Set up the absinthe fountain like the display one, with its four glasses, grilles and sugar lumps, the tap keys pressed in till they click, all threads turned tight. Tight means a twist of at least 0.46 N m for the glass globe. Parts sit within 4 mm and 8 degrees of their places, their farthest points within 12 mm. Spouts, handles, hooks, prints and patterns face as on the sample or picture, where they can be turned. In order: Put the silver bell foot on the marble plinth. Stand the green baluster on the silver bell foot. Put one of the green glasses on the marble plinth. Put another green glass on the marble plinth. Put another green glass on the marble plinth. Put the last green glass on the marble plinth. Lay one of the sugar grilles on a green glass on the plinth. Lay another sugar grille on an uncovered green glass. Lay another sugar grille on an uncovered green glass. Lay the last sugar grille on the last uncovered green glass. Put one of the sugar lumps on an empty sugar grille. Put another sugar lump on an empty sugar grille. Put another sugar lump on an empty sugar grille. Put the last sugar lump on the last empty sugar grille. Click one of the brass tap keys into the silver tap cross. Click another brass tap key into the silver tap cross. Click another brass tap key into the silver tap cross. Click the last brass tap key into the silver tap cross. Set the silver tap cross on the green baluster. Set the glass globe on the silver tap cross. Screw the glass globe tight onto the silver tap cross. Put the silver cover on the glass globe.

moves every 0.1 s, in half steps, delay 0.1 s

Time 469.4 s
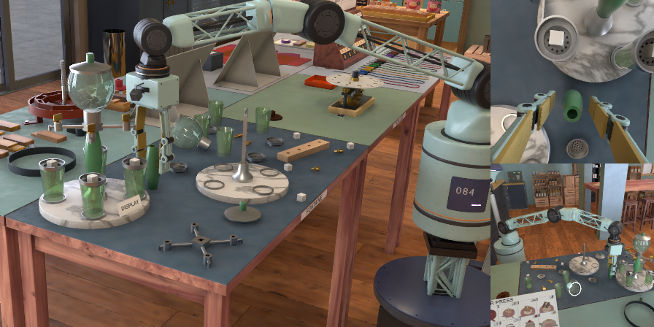C521 R444665675500600500419500559073e554570718

hold
hold
R500500500500500500463
hold
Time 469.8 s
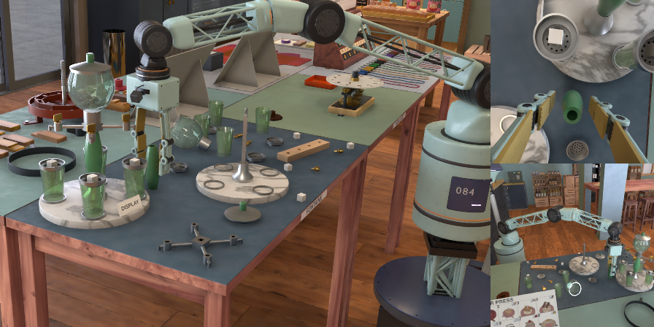C521 R444665675500600500419500559073e554570718

hold
hold
hold
hold
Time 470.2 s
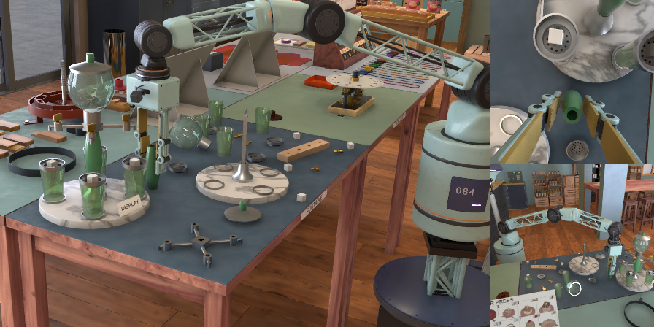C521 R444665675500600500419500559042e554570718

hold
hold
R500500500500500500494
hold
hold
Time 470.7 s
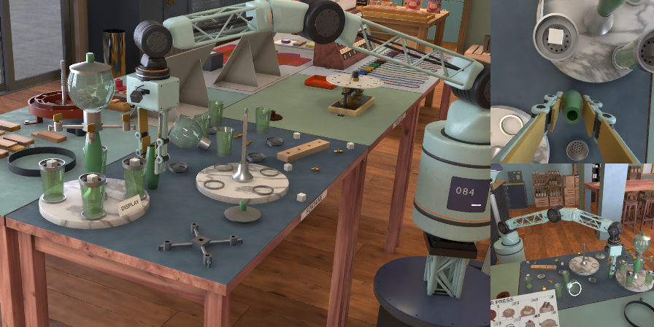C521 R444665675500600500419500559041e554570718

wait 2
R502478500
R508454503
R525424510
R541410515
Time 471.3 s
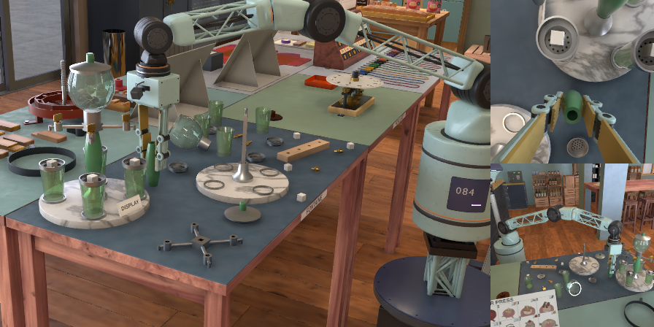C521 R445659675499600500419500559041e556563719

R557402518
R563404519
R569410519
R569412519
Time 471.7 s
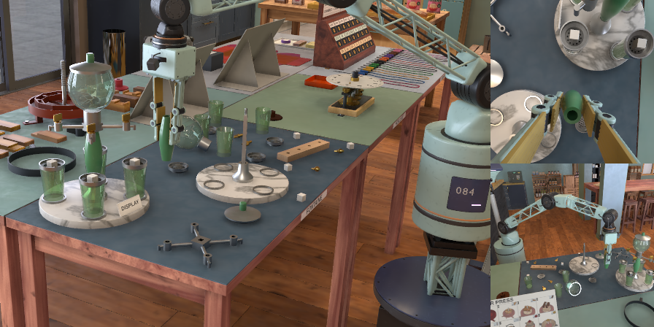C521 R455642679498600499419499559041e566542723

R575414518
R575418518
R579422516
R583426516502500496500
